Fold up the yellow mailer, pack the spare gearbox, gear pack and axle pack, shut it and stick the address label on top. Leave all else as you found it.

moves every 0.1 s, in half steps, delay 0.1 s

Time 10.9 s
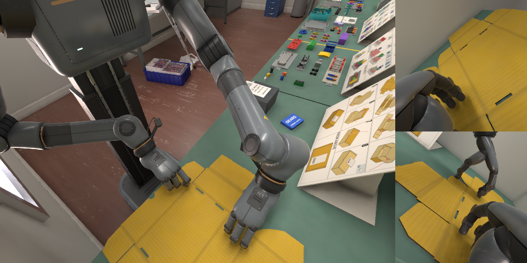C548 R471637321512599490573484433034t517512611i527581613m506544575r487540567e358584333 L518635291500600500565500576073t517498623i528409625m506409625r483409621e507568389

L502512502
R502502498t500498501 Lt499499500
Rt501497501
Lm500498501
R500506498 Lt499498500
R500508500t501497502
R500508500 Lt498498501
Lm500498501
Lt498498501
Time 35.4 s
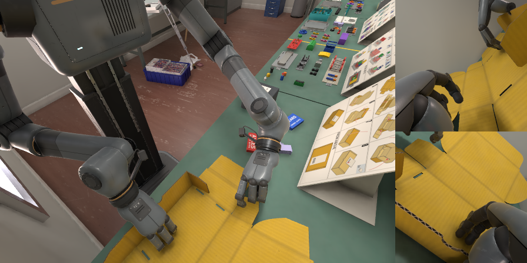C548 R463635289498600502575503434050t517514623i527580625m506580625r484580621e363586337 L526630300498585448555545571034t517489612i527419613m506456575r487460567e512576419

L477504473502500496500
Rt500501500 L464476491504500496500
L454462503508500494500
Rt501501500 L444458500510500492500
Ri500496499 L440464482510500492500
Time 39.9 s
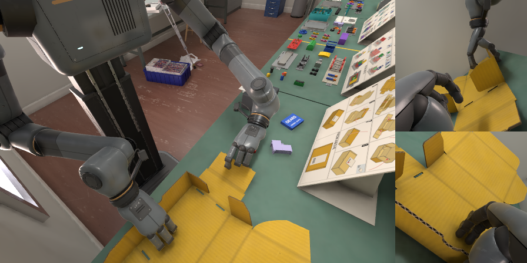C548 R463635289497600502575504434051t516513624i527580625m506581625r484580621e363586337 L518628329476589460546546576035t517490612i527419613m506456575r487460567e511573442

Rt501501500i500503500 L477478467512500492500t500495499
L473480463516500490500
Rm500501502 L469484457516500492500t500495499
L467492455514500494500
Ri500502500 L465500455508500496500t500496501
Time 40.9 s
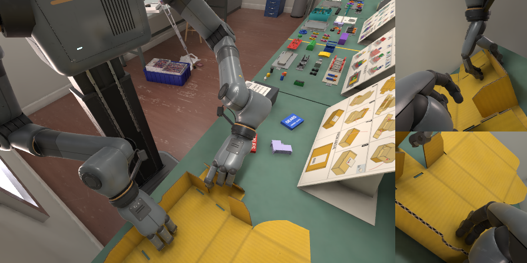C548 R463635289497600502575503434051t517513624i527581625m506580625r484580621e363586337 L505624313485596476550528582029t517483611i527419613m506456575r487460567e516572430

L500504496t500506502
L525488525
L545482547496502502500
L550482557496506504500t500501500
Ri500499500 L550482561492512508500t500500499
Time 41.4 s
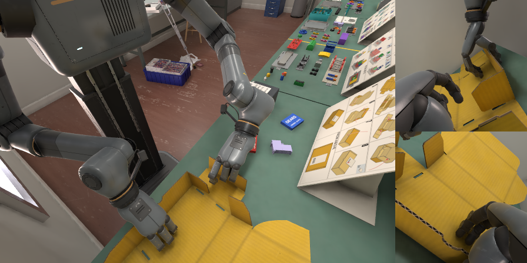C548 R463635289497600502575503434050t517514624i527581625m506580625r484580621e363586337 L509623319484595474550530581036t517491613i527419613m506456575r487460567e516572433

L544482559488518512500t500498499
L538484555486520512500t500498499
L533486549486520512500
R494524502i500498500 L519492527490512510500
hold
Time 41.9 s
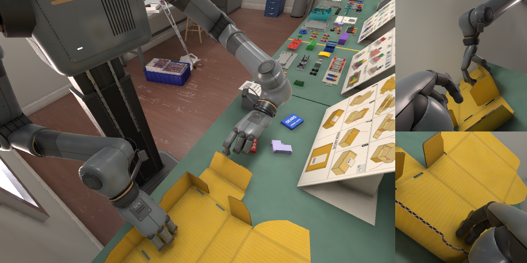C548 R463635289497600502575504434050t517514624i527581625m506580624r484580621e363586337 L519618334471589466558545568034t517489612i527419613m506456575r487460567e517568443

Rm500502501
hold
Rt500501500
Ri500497501
Rm500503502 L500500498
hold
Ri500497500
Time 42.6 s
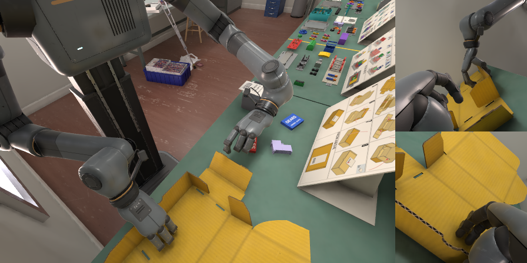C548 R463635289497600502575503434050t517514624i527581625m506580625r484580621e363586337 L519617334470589466558546567034t517489612i527419613m506456575r487460567e517568443

Rm500503501
hold
Ri500496500
Lt500500501i500499502
Lt500504505i500493507m500499511r500501505
Rt499500500 Lt500513510i501484511m500485534r500499524
Lt500518509i502479508m500463545r499472549
Rm500504501 Lt500518504i501484502m500443534r496445547
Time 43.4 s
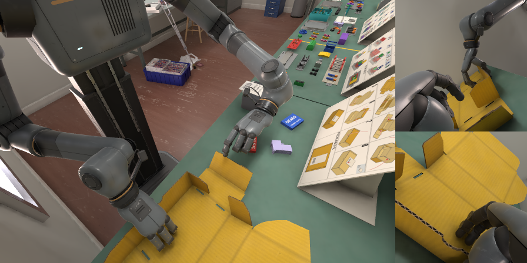C548 R463635289498600502575503434050t517513624i527581625m506580625r484580621e363586337 L519617334470589466558546567053t517498620i528405623m506450601r487461584e517568444

Lm500459515r495438525
Rt500501500 Lm500476501r497466506
Ri500495499 Lt500502499m500488499r499485498
Lt500501500r499492499
Lt500501500
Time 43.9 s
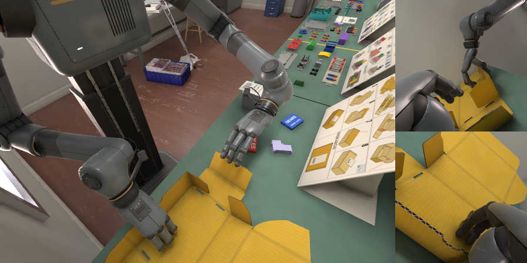C548 R463635289497600502575504434051t516513624i527581624m506580624r484580621e363586337 L519617334470589466558546567096t517512622i529398625m506394624r482396622e517568444

hold
hold
Rt501501500m500504502 L500508494t500493502i500499500m500502500r500502500
Ri500495501 L498514492t500487502i500505500m500508500r501507500
L496516492498500502500t500483501i499511500m500513500r501511500
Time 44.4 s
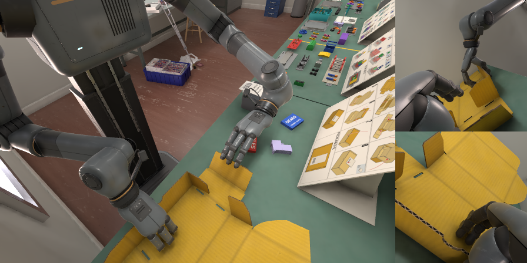C548 R463635289497600502575504434050t517513624i527580624m506580624r484580621e363586337 L519618334470589466558546567096t517509623i529398625m506395624r482394622e516568443

L496516492i499511499m500513500r501510499
L498518492t500490499i499509499m500513500r501510499
Rt500502500 L498518492t500489500i499511500m500512500r501511500
Rm500505502 L498516492498500502500i499513500m500512500r501513500
L496516492t500494500i499511500m500512500r501512500
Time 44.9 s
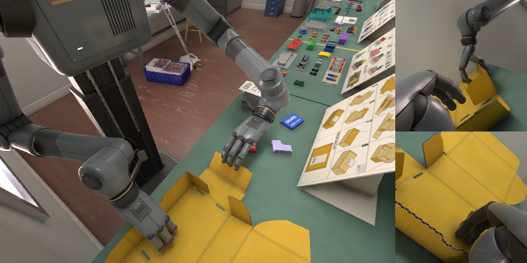C548 R463635289498600502575503434050t517514623i527580625m506580625r484580621e363586337 L517623332469588464558547567055t517488623i527417625m506415624r484412621e515570441

Rm500505501 L496516492t500497500i500505500m500505500r501510500
L498518492500500502500t500497500i500502500m500504500r500505500
Ri500496499 L498518490498500502500t500497500i500501500r500503500
L496516492t500499500m500501500
Rt499501500 L496516492t500493499i500505499m500502500
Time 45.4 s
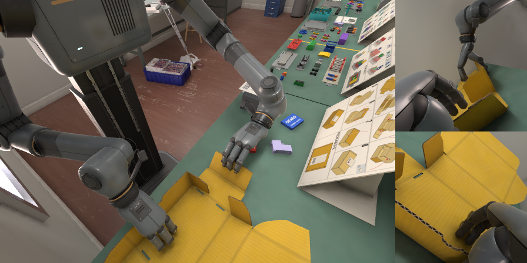C548 R463635289498600503575503434050t517514623i527580625m506580624r484580621e363586337 L516627331468587463557549566041t517483624i526425625m506425624r485424621e513572439

Rm500505502 L496516492500500502500t500499500i500501500m500501500
Lt500493499i500503500m500502500
Rm500505502 Lt500502500i500498500m500499500
Li500498500
Rt500500501i500495500
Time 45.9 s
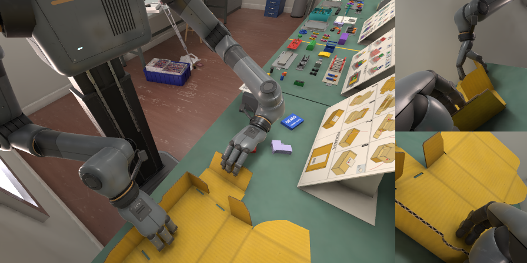C548 R463635289497600502575504434050t516514623i527580624m506580624r484580621e363586337 L515629330467587462557550565036t517479623i526427624m506426624r485424621e513573437

Lt500498500i500502500m500503500r500503500
Ri500495501 Lt500496500i500504500m500505500r500505500
Rt501501500 Lr500505500
Lt500497500i500504500m500505500r500505500
Rt501502499 Lt500497500i500504500m500505500r500505500
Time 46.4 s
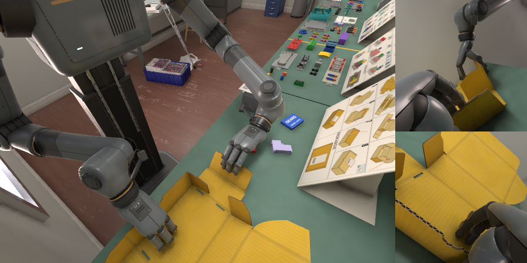C548 R463635289498600502575503434051t517513624i527580625m506580625r484580621e363586337 L515629330467587462557550565031t517477623i526429624m506430624r485430621e513573437

Li500504500m500505500r500505500
Lt500497500i500504500m500505500r500505500
Rm500506502 Lt500497500i500504500m500505500r500505500
Lt500497500i500504500m500505500r500505500
Ri500495499m500506501 Lt500497500i500504500m500505500r500505500
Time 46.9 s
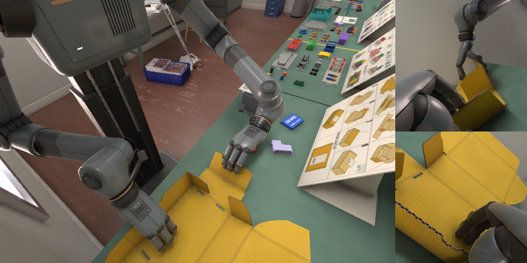C548 R463635289498600502575503434049t517514623i527580625m506580625r484580621e363586337 L515629330467587463557550565019t517473623i525436624m506439624r486438621e513573437

Rt499500500 Lt500497500i500504500m500505500r500505500
Lt500497500i500504500m500505500r500505500
Lt500496500i500504500m500505500r500505500
Lt500496500i500504500m500505500r500505500
Rm500506502 Lt500496500i500504500m500505500r500504500
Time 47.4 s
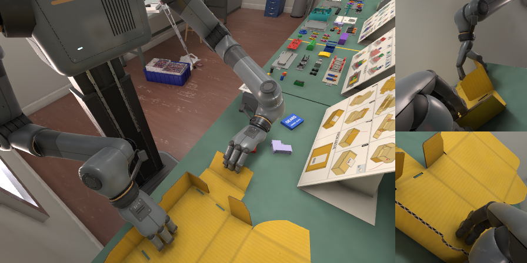C548 R463635289497600502575503434050t517514623i527580624m506580624r484580621e363586337 L515629330467587463557550565008t517468623i525442624m506445625r487445621e513573437

Lt500496500i500505500
Rt500500501 Lt500496500i500505500m500501499
Lt500495499i500502499m500503499r500503500
Lt502482494i499508496m500507497r500504500
Ri500495500 Lt504471486i499514492m500511494r500505498
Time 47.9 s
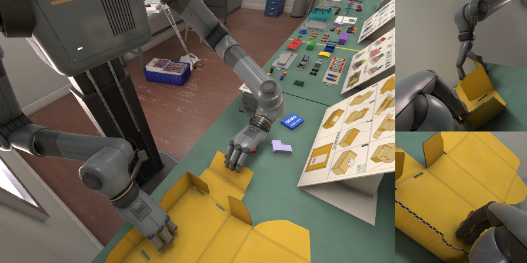C548 R463635289497600502575504434051t516512624i527580624m506580624r484580621e363586337 L515629330467587462557550565001t517465623i524448624m506448625r487449622e513573437

Rt501502500 L500498496502500498500t504468483i499515492m500512493r501507497
L492476488510500490500t505468484i499515493m500513494
L485452478520498483500t505468484m500513494
Rt500502500i500495501 L477444469527498479500
L473446465527498479500m500512493r501507496
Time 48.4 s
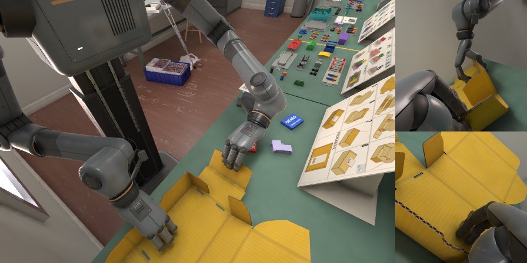C548 R463635289497600502575504434051t517513624i527580624m506580624r484580621e363586337 L513622327476593471561538570000t517463623i524449623m506449625r487449622e516570438

Rm500507502 L471452461527498477500
L469460459529498477500
Rm500506502 L467468459529498479500
L465476457529500479500
Rt500502499i500496499 L465484457527500477500
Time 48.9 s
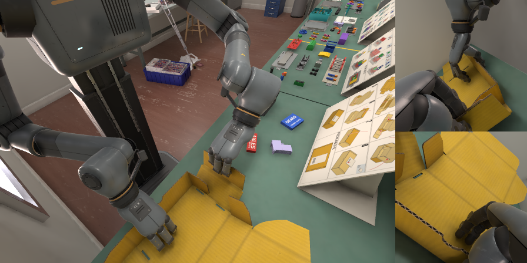C548 R463635289498600502575503434050t517514624i526579625m506580625r484580621e363586337 L505611318497600497566504575000t517463623i524449623m506449625r487449621e525563426

L463488455527498477500
L463492455527498477500
Rm500506502 L463498455527498477500
Rt500500501 L461504453529498477500
Ri500499500 L461510455527500477500
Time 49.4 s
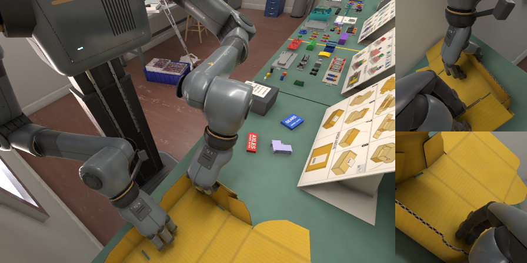C548 R463635289497600502575504434048t517514623i526578624m506580624r484580621e363586337 L496609307522594526562466571000t517462622i524449623m506449625r487449622e523557395

L461516455527500477500
Ri500499500 L463520457527500477500
Rt500501500i500500501 L467524461527500477500
Rm500505502 L473520469523500481500t506469485m500513492r501509496
Ri500501500 L488504488504500496500
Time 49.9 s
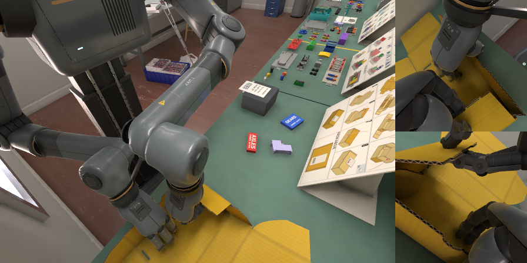C548 R463635289497600502575504434049t517513624i526578625m506581625r484580621e363586337 L489613298540579547552438559000t516462622i524449624m506449625r487448622e511551375

L508490508484500514500
L521484523475500521500
Ri500502500m500504502 L527484531475500523500
L529488533475500523500e552518585
L531492533477498521500r501510495
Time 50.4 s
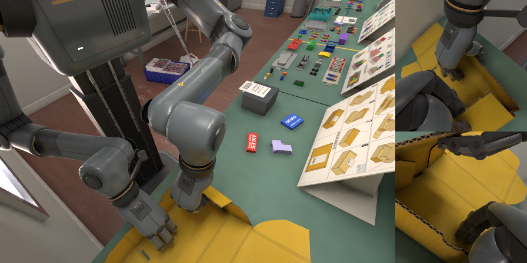C548 R463635289497600502575504434050t517513624i526578624m506581624r484580621e363586337 L492610303529589534559455567000t517462622i524449624m506449625r487448622e517554383

L531494533477498519500
Ri500503500 L533498535477498519500
Rm500503502 L533502535477500521500
Rt501502500i500503501 L531504531479500519500
Ri500503501 L519504519486498512500
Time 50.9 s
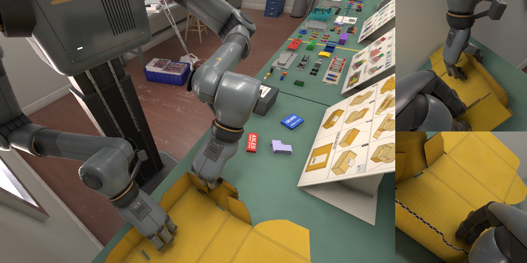C548 R463635289497600502575504435050t517513624i526579624m506581624r484580621e363586337 L500609312511599513565484574000t517462622i524449624m506449625r487449622e526558407

Ri500504501 L508502504
Li499514493
hold
R496522500i500505500m500502502
R496516500
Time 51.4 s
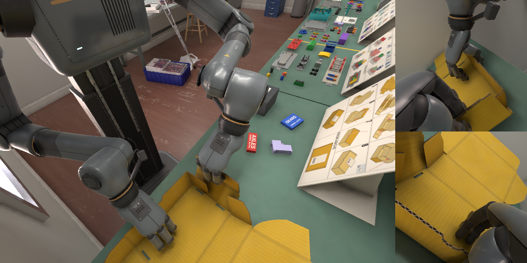C548 R463635289497600502576504435049t517514624i526578625m506581625r484580621e363586337 L501609314507599508565489575000t517462622i524449623m506449625r487449622e526560414

R496508500
R496508500t500501499
R496508500i500499500
Ri500497500m500500501 L500500498
Rt499500500m500499501
